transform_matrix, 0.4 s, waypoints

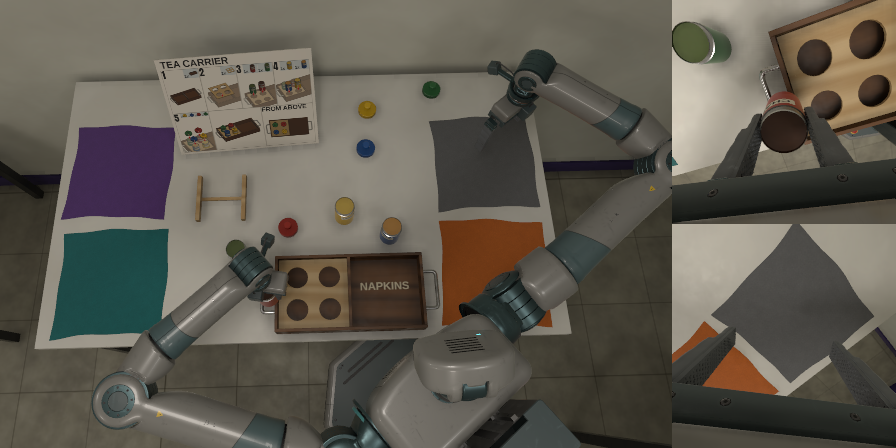R 404 -579 222, 0 0 -100, 0 -100 0, 128. L 474 148 134, 0 1 -100, -74 -67 -1, 55. Base. Camera 170 171 1417, 24 -20 -95, -64 -77 0
right matrix: 1.000 0.000 -0.003 0.404 0.000 -1.000 0.001 -0.579 -0.003 -0.001 -1.000 0.222; gripper: 0.128
left matrix: 0.670 -0.742 0.003 0.474 -0.742 -0.670 0.006 0.148 -0.003 -0.006 -1.000 0.134; gripper: 0.055
base: 0.000 0.000 0.000

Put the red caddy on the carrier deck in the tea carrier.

right matrix: 1.000 0.000 -0.002 0.403 0.000 -1.000 0.001 -0.579 -0.002 -0.001 -1.000 0.222
left matrix: 0.670 -0.742 0.001 0.419 -0.742 -0.670 0.000 -0.011 0.001 0.000 -1.000 0.122; gripper: 0.049
